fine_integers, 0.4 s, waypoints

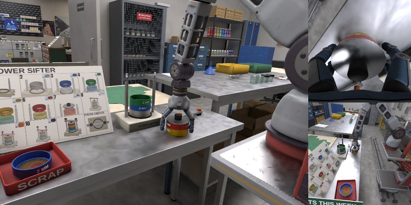R 707 -27 25, 0 -1 -100, 66 75 0, 108, tips 18 -62 146, 18 62 147, -18 61 147, -18 -62 147. Base. Camera 114 541 382, 77 -57 -29, -58 -81 6
70699,-2669,2490,11071,29375,-72,10780,1817,-6223,14629,1842,6157,14704,-1842,6140,14693,-1842,-6204,14664,0,0,0

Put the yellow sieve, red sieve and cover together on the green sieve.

70695,-2670,2499,11072,29375,-73,8447,1818,-4950,14702,1842,4883,14701,-1842,4858,14690,-1842,-4852,14659,-1,-23,1
